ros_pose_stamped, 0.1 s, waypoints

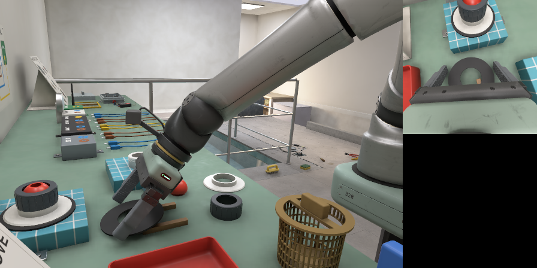R 644 -85 22, 64 -9 -77, -14 -99 0, 110. Camera 711 369 283, -41 -87 -26, -91 42 3
pose: {position: {x: 0.6437, y: -0.0848, z: 0.0216}, orientation: {x: 0.938, y: -0.067, z: 0.340, w: 0.022}}
gripper: {position: 0.1100}

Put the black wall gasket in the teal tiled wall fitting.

pose: {position: {x: 0.6295, y: -0.0825, z: 0.0198}, orientation: {x: 0.940, y: -0.064, z: 0.336, w: 0.017}}
